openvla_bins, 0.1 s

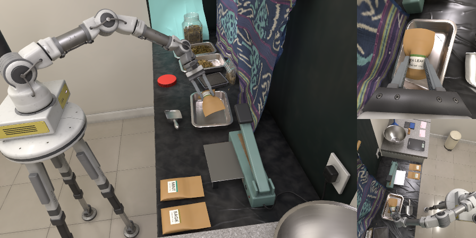R 134 -106 1233, 48 87 14, -88 47 13, 39. Camera 798, -10 -77 -63

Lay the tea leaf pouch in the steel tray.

128 135 135 128 128 129 123
